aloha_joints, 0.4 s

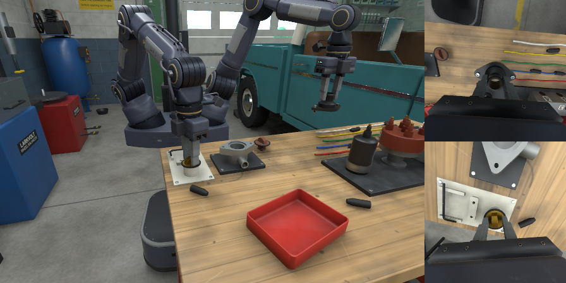R joints -39 57 -18 65 -3 68 90, 534 51 893, 0 0 -100, 87 50 0, 30. L joints 7 15 -33 76 -8 79 -28, 393 507 1017, 0 0 -100, -16 99 0, 34. Torso joints 447. Base. Camera 1081 47 1187, -91 10 -41, 11 99 0
[0.115, 0.258, -0.572, 1.333, -0.137, 1.376, -0.485, 0.31, -0.688, 1.000, -0.308, 1.140, -0.053, 1.195, 1.571, 0.27, 0.447, 0.000, 0.000, 0.000]

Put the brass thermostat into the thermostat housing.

[0.114, 0.257, -0.572, 1.333, -0.138, 1.377, -0.485, 0.22, -0.688, 0.999, -0.308, 1.140, -0.053, 1.195, 1.571, 0.00, 0.447, 0.000, 0.000, 0.000]
